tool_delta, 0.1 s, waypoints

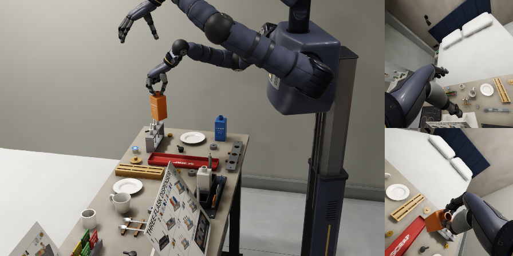R -168 836 2031, 0 100 2, -100 0 3, 15, tips 15 30 124, 24 60 126, 6 61 125, -10 43 56, -22 41 51. L -197 506 1738, 0 100 0, 99 0 14, 96, tips 15 12 123, 21 -106 124, 4 -106 125, -13 -107 122, -28 -104 102. Base. Camera 1183, -1 45 89, 100 2 0

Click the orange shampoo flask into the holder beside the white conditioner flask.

R527487503500501479486t504525491i497485494m500490496r500499500l501500501 L500500500500500500500 B500500500
